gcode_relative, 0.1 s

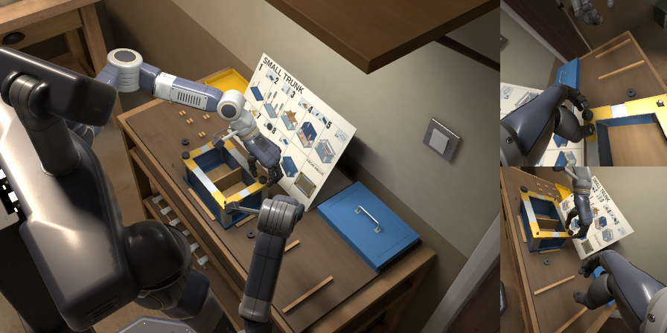R 412 -148 218, 0 0 -100, 77 63 0, 34, tips 15 22 124, 23 71 126, 7 72 125, -10 40 66, -21 39 59. L 520 51 139, 0 1 -100, -34 94 0, 35, tips 16 -22 125, 25 -71 125, 6 -72 125, -10 -40 62, -21 -39 56. Base. Camera -32 -646 1222, 38 53 -76, 81 -59 0

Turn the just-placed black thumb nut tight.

T1 G91 G1 X0.0 Y0.0 Z0.0 A0.0 B0.0 C0.0 S34.2
T2 G91 G1 X0.0 Y0.0 Z0.0 A0.0 B0.0 C0.0 S34.0
T2 M100 (ring) 0.1 -0.3 1.2
T2 M100 (little) -0.4 0.3 1.3
